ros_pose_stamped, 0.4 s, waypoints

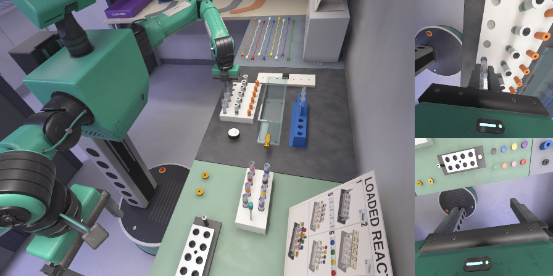R 381 -479 321, 0 0 -100, 0 -100 0, 110. L 428 290 92, 0 0 -100, 100 0 0, 15. Base. Camera 680 -546 748, -30 61 -74, 95 28 -15
right_pose: {position: {x: 0.3811, y: -0.4792, z: 0.3210}, orientation: {x: -1.000, y: 0.000, z: 0.001, w: 0.001}}
right_gripper: {position: 0.1100}
left_pose: {position: {x: 0.4278, y: 0.2900, z: 0.0915}, orientation: {x: 0.706, y: 0.708, z: 0.000, w: 0.001}}
left_gripper: {position: 0.0151}
base: {forward: 0.0000, left: 0.0000, turn_left: 0.000}

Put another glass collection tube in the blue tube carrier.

right_pose: {position: {x: 0.3813, y: -0.4790, z: 0.3210}, orientation: {x: -1.000, y: 0.000, z: 0.000, w: 0.001}}
left_pose: {position: {x: 0.4281, y: 0.2899, z: 0.1363}, orientation: {x: 0.709, y: 0.705, z: -0.001, w: 0.001}}
left_gripper: {position: 0.0111}
base: {forward: 0.0001, left: -0.0009, turn_left: -0.001}
